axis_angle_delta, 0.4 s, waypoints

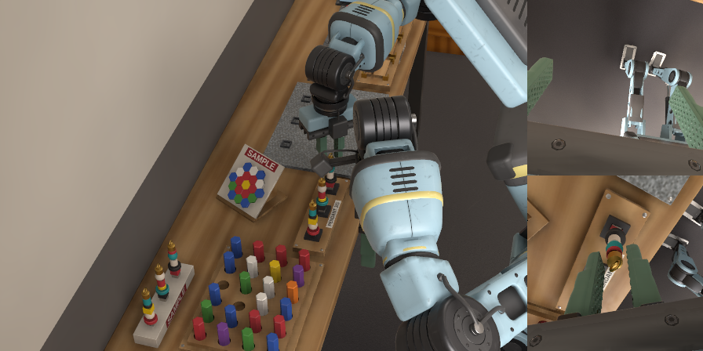R 518 -58 923, 0 0 -100, -77 -64 0, 23. L 355 293 1093, 0 0 -100, 0 -100 0, 110. Base. Camera 187 1230 2040, 26 -71 -66, -95 -30 -5

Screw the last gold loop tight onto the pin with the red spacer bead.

right position: 0.0 0.0 0.0; rotation: 0.01 0.00 1.00 50.9
left position: 0.0 0.0 0.0
base: 0.0 0.0 0.0
